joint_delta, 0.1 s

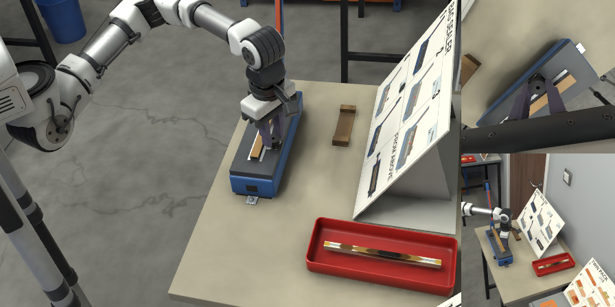R joints -27 103 83 108 75 93 -6, 649 -225 99, 0 1 -100, -97 -23 0, 26. Torso joints 567. Base. Camera 224 -1037 941, 27 67 -69, 86 -48 -14

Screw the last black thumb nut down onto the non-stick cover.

R505476483498515526795492 B500500500
